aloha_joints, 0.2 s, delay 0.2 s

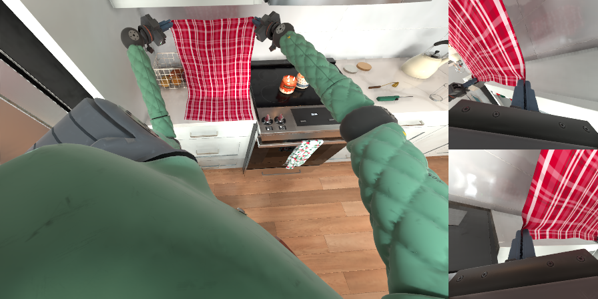R joints 74 -14 -74 51 -67 11 -80, 915 552 1328, 34 94 -4, -81 27 -52, 2. L joints 15 26 57 106 67 -68 104, 617 854 1325, 100 5 1, -4 81 59, 2. Torso joints 900. Camera 115 55 1643, 38 34 -86, 66 -75 0
[0.268, 0.458, 1.002, 1.844, 1.170, -1.182, 1.811, 0.02, 1.290, -0.248, -1.288, 0.893, -1.171, 0.188, -1.388, 0.02, 0.900]

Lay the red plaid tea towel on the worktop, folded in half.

[0.254, 0.448, 1.004, 1.844, 1.167, -1.173, 1.784, 0.00, 1.275, -0.247, -1.287, 0.884, -1.182, 0.190, -1.412, 0.00, 0.900]
